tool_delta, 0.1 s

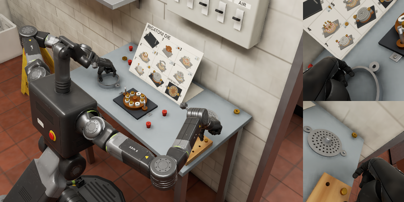R 256 1175 1073, 0 100 0, 78 0 63, 36, tips 15 11 125, 15 82 126, 7 43 74, -10 40 66, -22 39 59. L -245 1199 1529, 3 100 1, -88 3 -47, 40, tips 15 -9 125, 16 -84 126, 7 -44 74, -10 -40 66, -21 -39 59. Base. Camera 1245, 0 67 74, 100 0 0

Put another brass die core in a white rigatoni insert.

R500500500500500500501t500500500i500500500m500500499l500500500 L500500500500500500501t500501500i500500500m500500500r500500500l500499499 B500500500
